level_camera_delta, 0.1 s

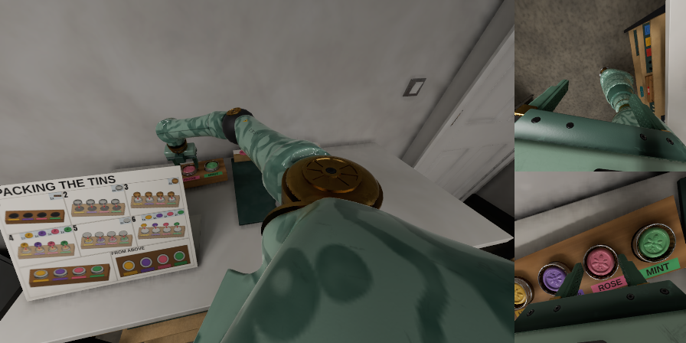R -308 462 609, -4 96 28, 99 0 16, 64. L -393 208 -271, 0 100 0, 34 0 94, 110. Base. Head -70 39. Camera 537, 0 63 78, 100 0 0

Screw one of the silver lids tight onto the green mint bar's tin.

R533482487499481494500 L500500500 B500500500 E501500
